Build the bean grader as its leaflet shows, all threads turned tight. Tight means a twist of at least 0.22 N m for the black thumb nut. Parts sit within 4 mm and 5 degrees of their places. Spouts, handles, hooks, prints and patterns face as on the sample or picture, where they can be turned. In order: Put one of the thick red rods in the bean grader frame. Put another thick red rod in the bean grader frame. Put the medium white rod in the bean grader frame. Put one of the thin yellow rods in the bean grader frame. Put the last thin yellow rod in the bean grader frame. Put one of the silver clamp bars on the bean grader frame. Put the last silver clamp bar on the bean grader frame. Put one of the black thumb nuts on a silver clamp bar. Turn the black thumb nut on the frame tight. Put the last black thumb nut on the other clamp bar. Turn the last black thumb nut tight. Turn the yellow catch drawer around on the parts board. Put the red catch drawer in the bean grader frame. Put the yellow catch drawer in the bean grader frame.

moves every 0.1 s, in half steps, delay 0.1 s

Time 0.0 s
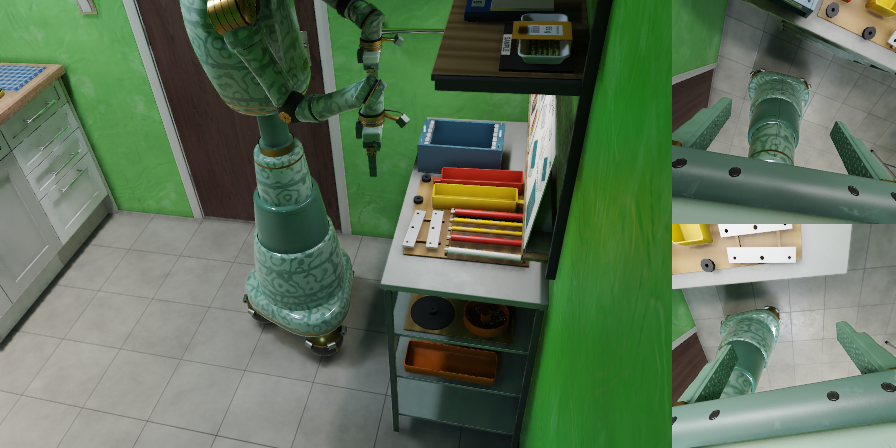C541 R504742591500600501488501401110e449714628 L508735686499600500488500401110e493693755

hold
R500498500e507500510 L500498500
Re516500522
Re519502526 L500500500
R498500501
L498500501
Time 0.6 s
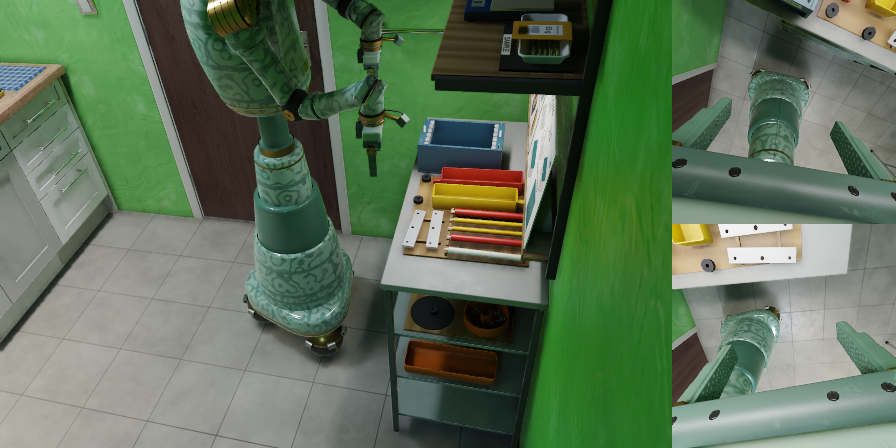C541 R504742592500600501488501401110e451715632 L508735686499600500488500401110e494693755

hold
hold
hold
R494510489500506500500e497502499 L501500502500500500460
R485524473500514500500e492504496 L500500500500500500460
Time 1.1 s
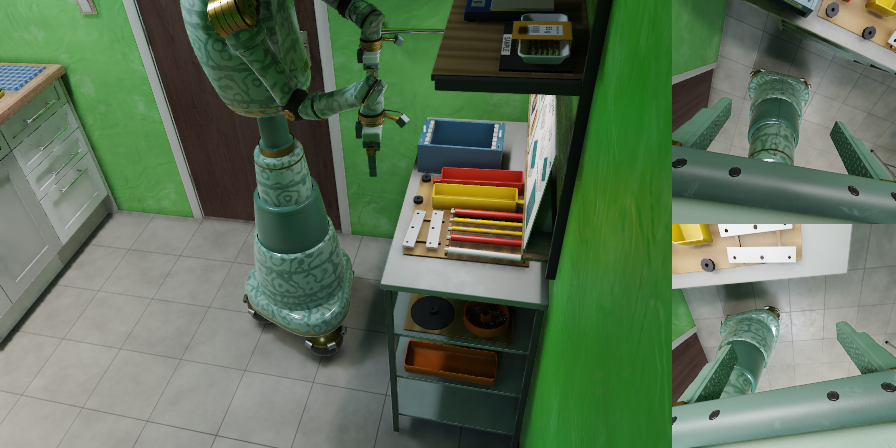C541 R503744590500600501485501401110e451715632 L508735686499600500488500401076e494693755

R473544454500524500500e483508487 L500498500500500500460
R463558438500532500500 L497498499500500500460
R455572424500538500500 L498500501500500500474
R453576418499540498500 L500500500
R455574420499540498500
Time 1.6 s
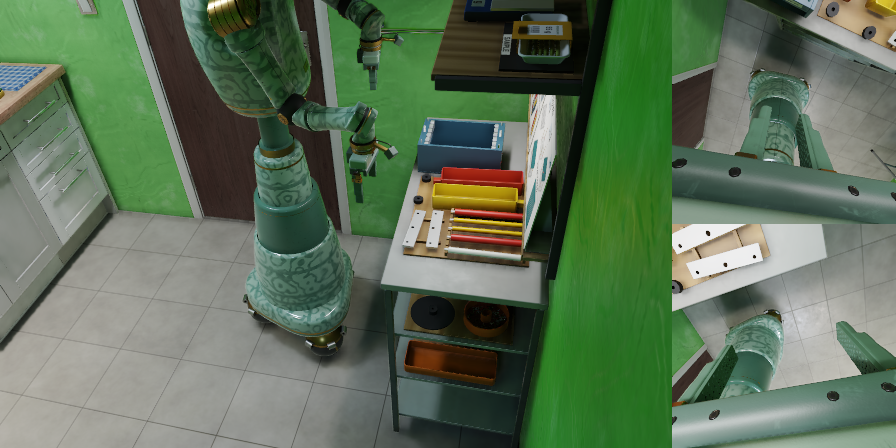C541 R493761573500600501456501410110e448716627 L508735686499600500488500401029e494693755

R460566429497536499500
R468552447498528501500
R478534463498520501500
R488514483
R496504495
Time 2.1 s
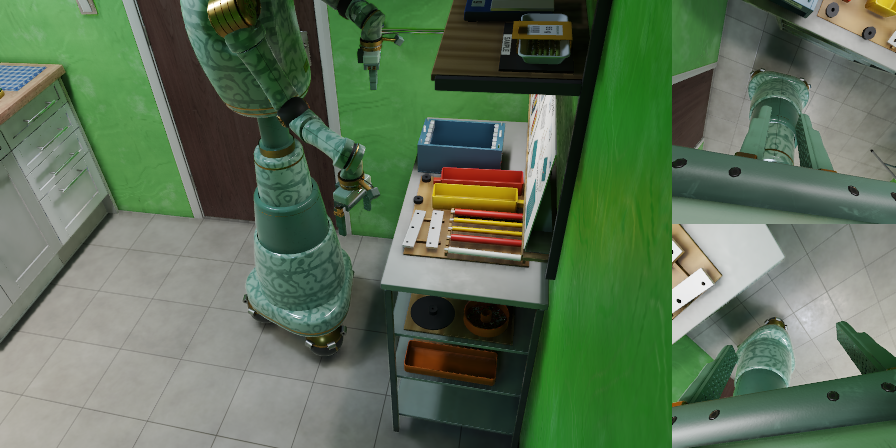C541 R487771562500600501440501420110e449716623 L508735685499600500488500401029e494693755

hold
hold
R500498500e493504498
Re492506496 L498498501
R498498501e497512497 Le506502500
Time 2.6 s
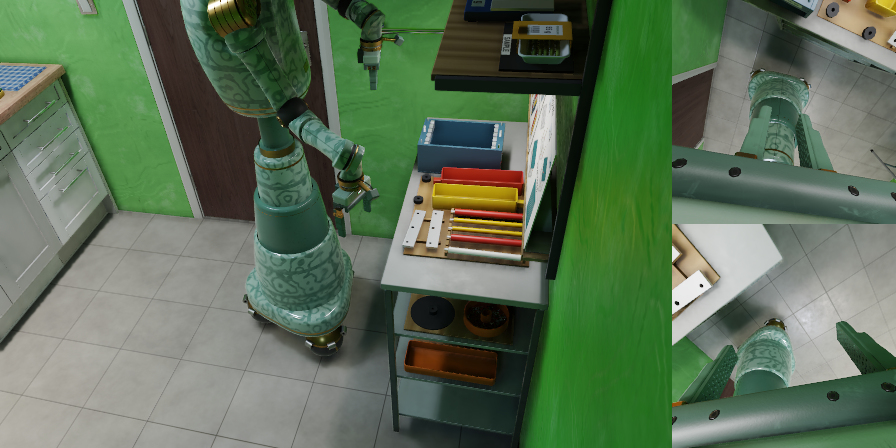C541 R487771562500600500440500420110e448716622 L508735686499600500488500401029e494693755

Re499520498 Le513506500
R500498500e499528498 L500498500e517508501
R500496500e498534494 Le521508502
Re498538492 Le523508501
Re497542490 Le523508501
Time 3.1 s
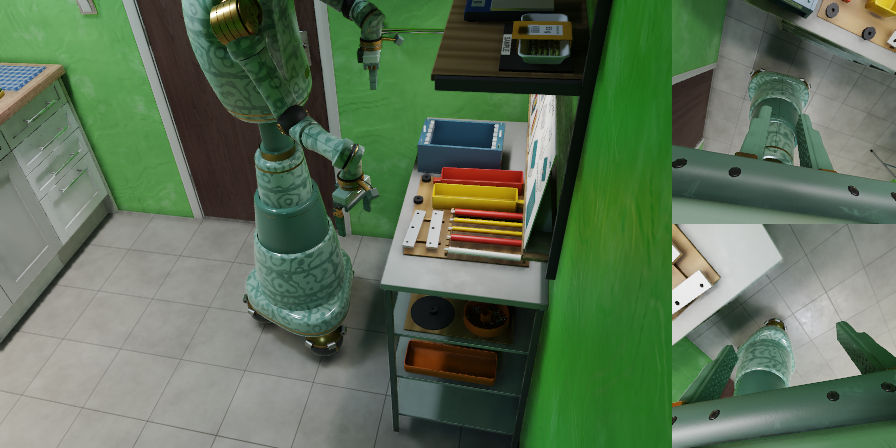C541 R487770562500600500441500420110e448724622 L508735686499600500488500401029e498695755

Re496544489 Le525508500
Re496544487 Le525506500
R500500500e495542485 Le523506499
Re495538483 Le521506500
Re495532485 L498500501e516504499
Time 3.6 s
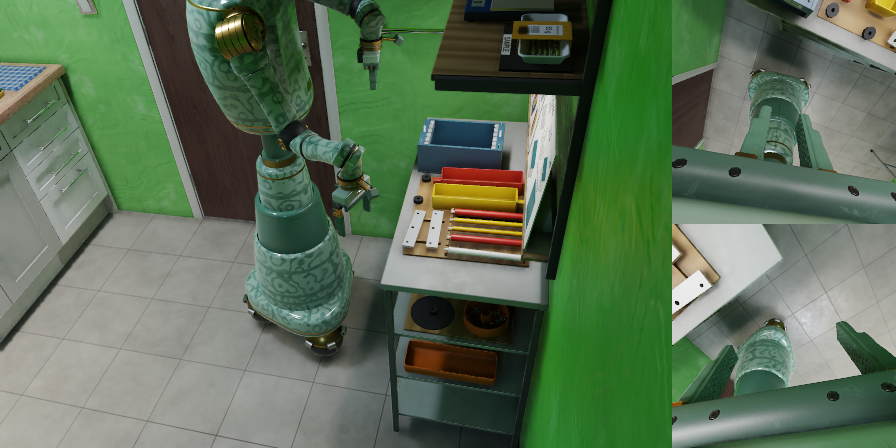C541 R487770562500600500441500420110e447735618 L508735686499600500488500401029e504697755

R498500501e496526487 Le513504500
R498502501e496520489
Re498512492
hold
hold
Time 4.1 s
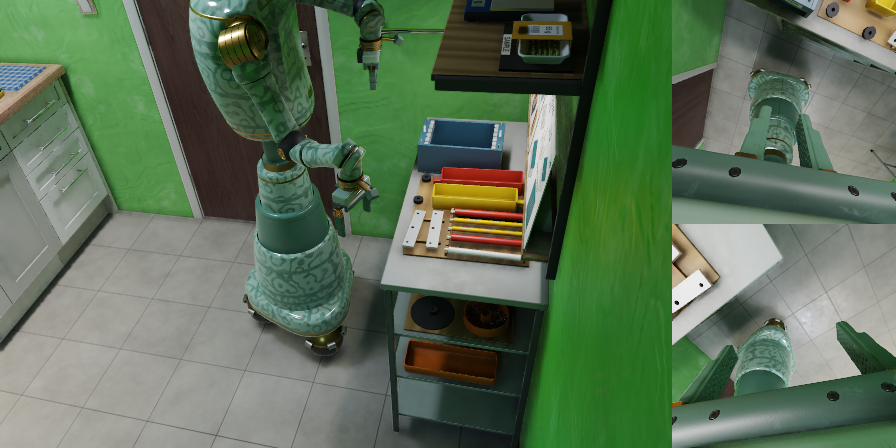C541 R487771562500600501441500420110e446739616 L508735686499600500488500401029e507698755

hold
R500502500 L498504501e503496501
R500510500e522504516 L499510498e513478506
R500520500e537512530 L500520500e522468510
R501532502e541522531 L501532502e523476512
R501542502e536530526 L501542502e521490508
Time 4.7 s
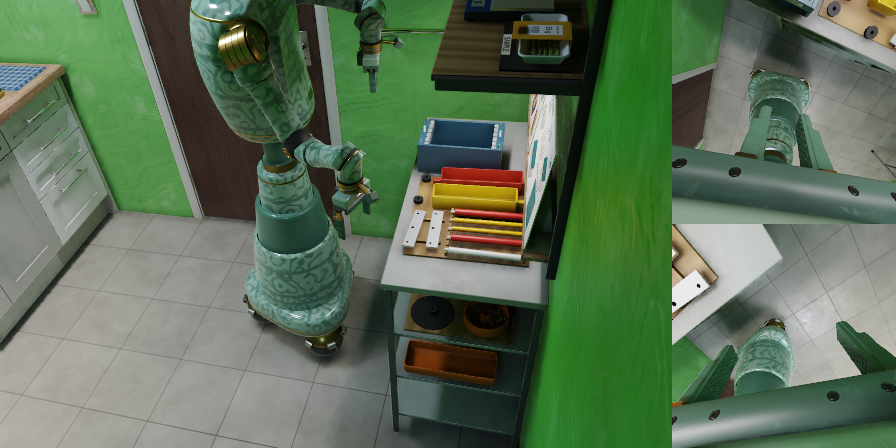C541 R487775562500600501441501420110e452741621 L508739686499600500488500401029e510693757

R500552500e531534524 L500550500e518500505
R497554499e525536519 L499552498e515508501
R500548500e521538514 L500548500e513514500
R500542500e518540511 L498544501e513518500
R500540500500502500500e518538509 L500540500e513518500
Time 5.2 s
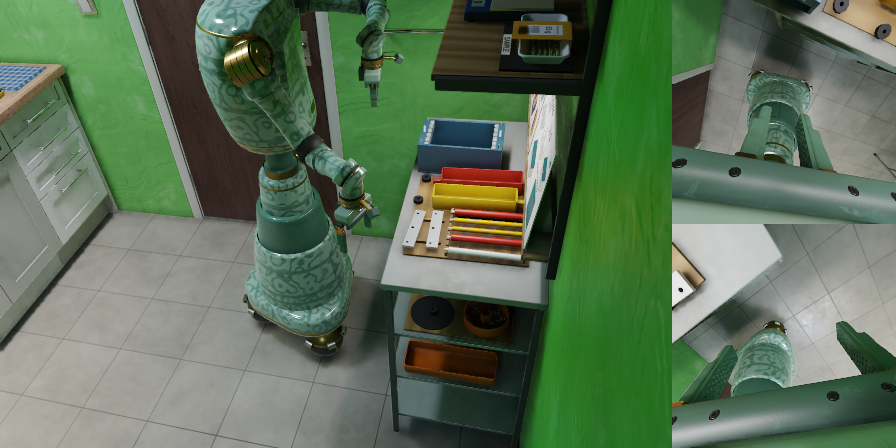C541 R487789562500600501441501420110e458751625 L508753686499600500488500401029e514696757

R498544501e516540510 L500544500e512522498
R498544501e515540508 L500544500e512524498
R500544500e515540508 L498544501e512524498
R500542500e514540506 L498540501e512522498
R500542500e514540506 L498542501e511524496
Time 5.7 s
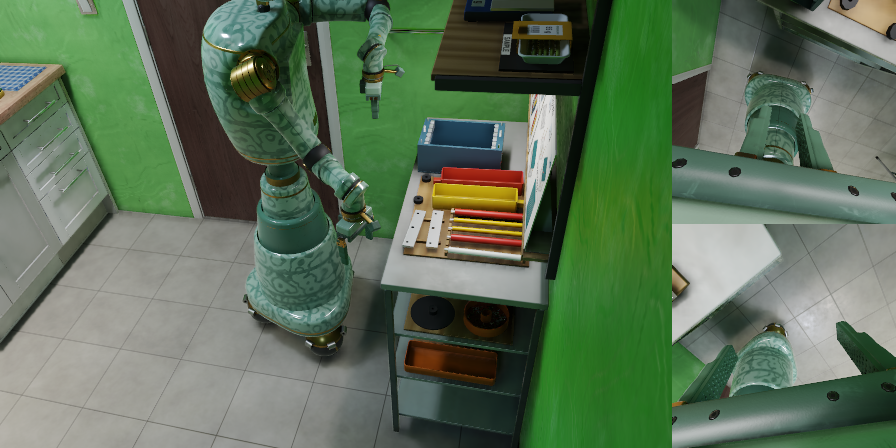C541 R487800562500600501440501420110e462761627 L508765686499600500488500401029e517702757

R498542501e514540506 L500542500e511524496
R498542501e514540506 L500542500e511524496
R500540500e516540505 L500540500e511522496
R500538500e516540505 L498538501e513522496
R500544500e516542505 L498542501e513522494
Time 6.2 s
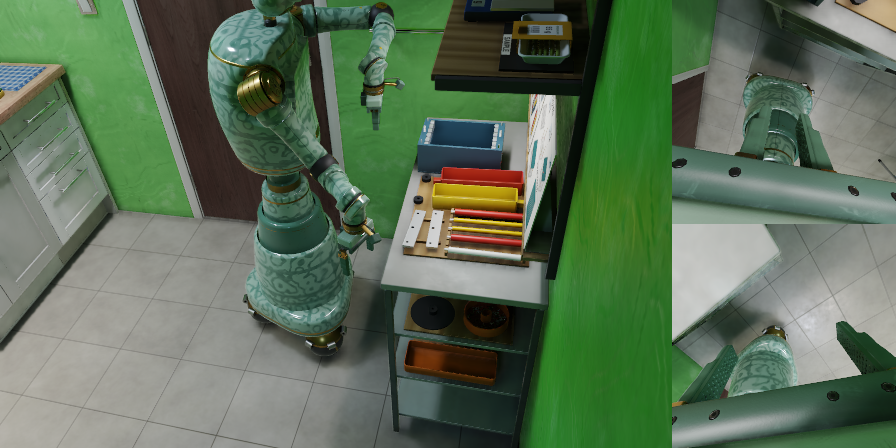C541 R487810562500600501440501420110e466772628 L508774685499600500488500401029e520708756

R500544500e517540507 L498544501e513518494
R500540500e521538506 L500540500e512514492
R498530501e525536507 L500530500e512508492
R500518500e525526507 L498520501e510498493
R500508500e518510505 Le504486492
